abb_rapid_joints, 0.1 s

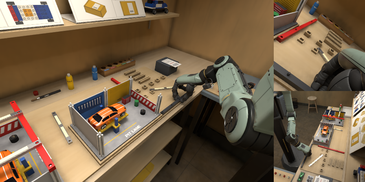R joints 109 4 89 36 -75 -67, 57 -467 831, 3 -4 -100, 70 -71 5, 11, tips 19 40 149, 31 70 150, 9 70 151, -14 49 79. Torso joints 763. Base. Camera 326 148 1292, -6 -82 -57, -100 2 8
MoveAbsJ [108.6,3.7,89.4,35.8,-75.5,-66.9], vmax, fine, tool0;
g_MoveTo 11.5;
Set_thumb [19.2,39.8,149.0];
Set_index [30.7,70.5,150.2];
Set_middle [8.8,70.4,150.8];
Set_ring [-13.8,48.5,79.4];
Set_torso [762.6];
Set_base [0.0,0.0,0.0];

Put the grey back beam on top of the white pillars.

g_MoveTo 0.0;
Set_thumb [20.2,44.8,147.0];
Set_index [30.7,69.4,149.2];
Set_middle [7.8,66.4,148.8];
Set_ring [-13.8,48.5,79.0];
